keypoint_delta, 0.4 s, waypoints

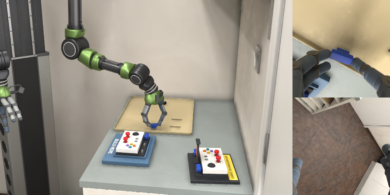R -492 531 1269, 37 82 -45, 52 -58 -63, 126, tips 0 -75 146, 12 74 147, -12 74 147. L 37 660 1589, 0 98 -18, 94 6 34, 33, tips 0 25 146, 12 -25 147, -12 -24 147. Base. Camera 1534, 0 32 95, 100 0 0

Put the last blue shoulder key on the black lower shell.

R500500500i500500500m500500500 L499450439494500507533502497t500497499i500506499m500500500 B500500500
